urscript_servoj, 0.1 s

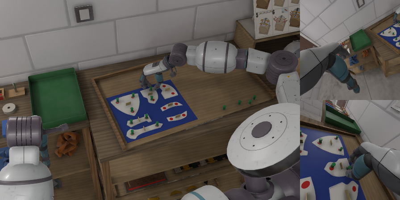R joints 135 32 -103 83 96 -44 3, 900 -25 41, 3 2 -100, 68 73 3, 23, tips 20 37 153, 30 93 155, 9 69 154. L joints 44 86 34 111 89 -95 19, 561 563 310, 0 0 -100, -100 0 0, 119, tips 21 14 152, 30 -130 154, 6 -130 154. Torso joints 292. Base. Camera -179 544 1221, 61 -32 -72, -45 -89 1
servoj([2.3486, 0.5626, -1.7932, 1.4427, 1.6816, -0.7731, 0.0560]) # right
rq_move(205) # right
set_thumb([0.020, 0.037, 0.153]) # right
set_index([0.030, 0.093, 0.155]) # right
set_middle([0.009, 0.069, 0.154]) # right
servoj([0.7617, 1.5072, 0.5855, 1.9303, 1.5464, -1.6648, 0.3255]) # left
rq_move(0) # left
set_thumb([0.021, 0.014, 0.152]) # left
set_index([0.030, -0.130, 0.154]) # left
set_middle([0.006, -0.130, 0.154]) # left
set_torso([0.292])
set_base([0.000, 0.000, 0.0000])

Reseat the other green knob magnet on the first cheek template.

servoj([2.3550, 0.5632, -1.7861, 1.4422, 1.6863, -0.7845, 0.0547]) # right
set_thumb([0.021, 0.036, 0.153]) # right
set_index([0.030, 0.092, 0.155]) # right
set_base([0.000, 0.000, 0.0001])
